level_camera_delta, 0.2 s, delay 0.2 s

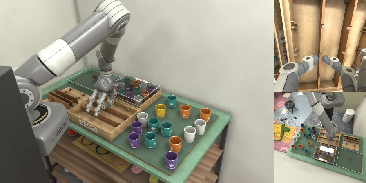R -201 770 1127, -8 99 -10, -61 -13 -78, 9, tips 0 -17 175, 30 109 169, 0 15 178, -30 109 170. Base. Camera 835, -2 52 85, 100 5 0

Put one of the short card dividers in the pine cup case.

R463468521499500500502t500499501i500516488m500501500r500516488 B500500500
